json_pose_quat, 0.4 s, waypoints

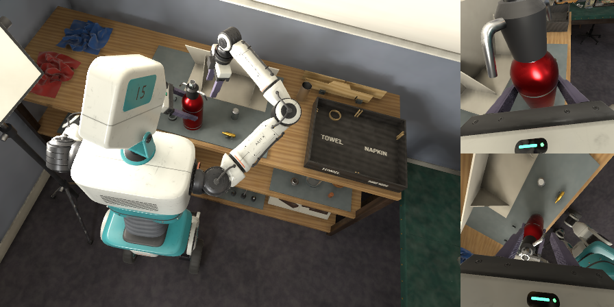R 470 -158 297, 1 18 -98, -94 -34 -7, 70. L 468 -86 126, 19 -80 -56, -97 -23 0, 93. Base. Camera -316 -244 1271, 46 -3 -89, 14 -98 10
{"right": {"position": [0.470, -0.158, 0.297], "rotation": [0.079, -0.818, 0.568, 0.047], "gripper": 0.070}, "left": {"position": [0.468, -0.086, 0.126], "rotation": [0.289, 0.693, -0.549, 0.367], "gripper": 0.093}, "base": [0.000, 0.000, 0.000]}

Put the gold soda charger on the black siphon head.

{"right": {"position": [0.424, -0.236, 0.182], "rotation": [0.191, -0.712, 0.646, 0.197], "gripper": 0.025}, "left": {"position": [0.468, -0.086, 0.125], "rotation": [0.289, 0.694, -0.548, 0.367], "gripper": 0.083}}
